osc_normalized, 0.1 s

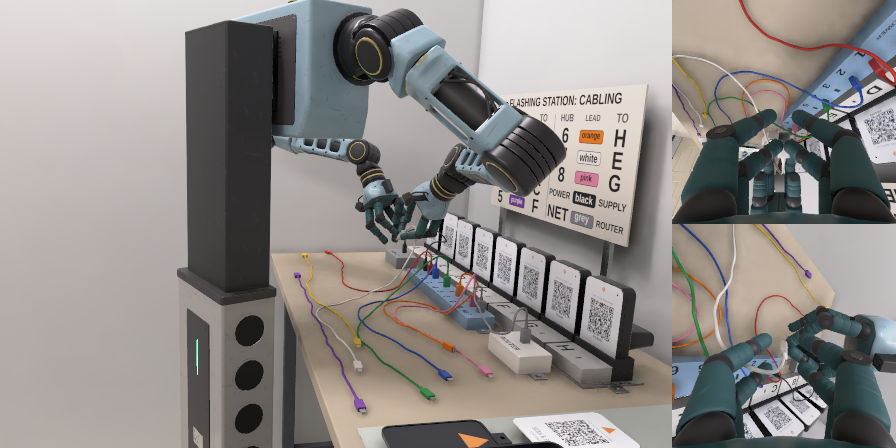R 328 -25 174, 0 71 -70, 0 70 71, 27, tips 19 -20 131, 19 23 131, -19 23 131, -19 -21 131. L 335 29 147, 0 -57 -82, 100 0 0, 15, tips 18 16 131, 19 -15 131, -19 -8 129, -19 8 128. Base. Camera -546 -959 407, 58 80 -18, 81 -58 3

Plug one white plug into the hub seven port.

[-0.019, 0.013, -0.011, 0.000, 0.000, 0.000, 0.68, 0.000, 0.011, 0.000, 0.000, -0.007, 0.000, 0.000, -0.007, 0.000, 0.000, 0.009, 0.000, 0.000, 0.000, 0.000, 0.000, 0.000, 0.000, 0.72, 0.000, 0.000, 0.000, 0.000, 0.000, 0.000, 0.000, 0.000, 0.000, 0.000, 0.000, 0.000, 0.000, 0.000, 0.000]
